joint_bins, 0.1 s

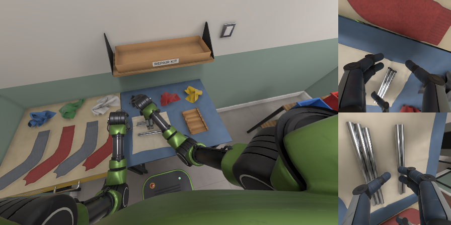R joints -30 19 85 -10 -91 -149, 491 24 827, -40 0 -92, -92 5 40, 15, tips 0 -17 145, 12 15 146, -12 16 147. L joints -9 0 110 -15 -69 -159, 530 181 842, 6 0 -100, 98 21 6, 46, tips 0 32 146, 12 -31 147, -12 -31 146. Torso joints 613. Base. Camera 101 -15 1604, 51 -12 -85, -23 -97 0

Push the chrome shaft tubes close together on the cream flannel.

126 123 135 126 128 130 32 128 128 128 128 128 128 128 128 128 128 128 128 128 128 128 93 128 128 128 128 128 128 128 128 128 128 128 128 128
